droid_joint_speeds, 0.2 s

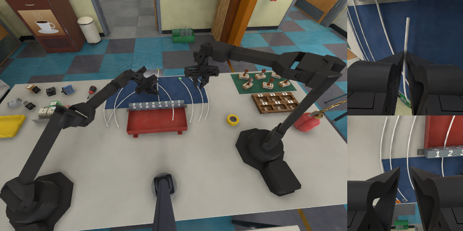R joints 34 6 96 1 77 42, 381 -253 148, 0 2 -100, 15 99 2, 16. L joints 43 64 29 31 64 27, 496 -57 33, -1 -61 -79, 13 78 -61, 2. Camera -91 -16 654, 55 -13 -83, -23 -97 0

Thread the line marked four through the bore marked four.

[0.00, 0.00, 0.00, 0.00, 0.00, 0.00, 0.76, 0.01, 0.08, 0.00, 0.01, -0.06, -0.02, 1.00]
